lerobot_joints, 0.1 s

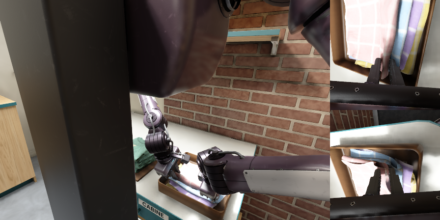R joints -5 40 -75 106 36 -51 -44, 269 -85 67, 46 3 -89, -89 -2 -46, 16. L joints 59 17 -138 105 -14 -67 60, 267 73 67, 47 -10 -88, -88 -1 -47, 16. Torso joints 944. Base. Camera -225 -207 530, 78 54 -32, 57 -82 1
{"right_j1.pos": -5.5, "right_j2.pos": 40.1, "right_j3.pos": -74.7, "right_j4.pos": 105.9, "right_j5.pos": 36.4, "right_j6.pos": -50.9, "right_j7.pos": -43.9, "right_grip.pos": 15, "left_j1.pos": 59.3, "left_j2.pos": 17.0, "left_j3.pos": -138.5, "left_j4.pos": 104.9, "left_j5.pos": -14.4, "left_j6.pos": -66.9, "left_j7.pos": 60.1, "left_grip.pos": 15, "t1.pos": 943.7, "forward.pos": 0.0, "left.pos": 0.0, "turn_left.pos": 0.0}

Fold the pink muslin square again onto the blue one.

{"right_j1.pos": -5.5, "right_j2.pos": 40.1, "right_j3.pos": -74.6, "right_j4.pos": 105.8, "right_j5.pos": 36.3, "right_j6.pos": -50.8, "right_j7.pos": -43.8, "right_grip.pos": 15, "left_j1.pos": 59.3, "left_j2.pos": 17.0, "left_j3.pos": -138.5, "left_j4.pos": 104.9, "left_j5.pos": -14.5, "left_j6.pos": -67.0, "left_j7.pos": 60.1, "left_grip.pos": 15, "t1.pos": 943.7, "forward.pos": -0.1, "left.pos": 0.1, "turn_left.pos": 0.0}
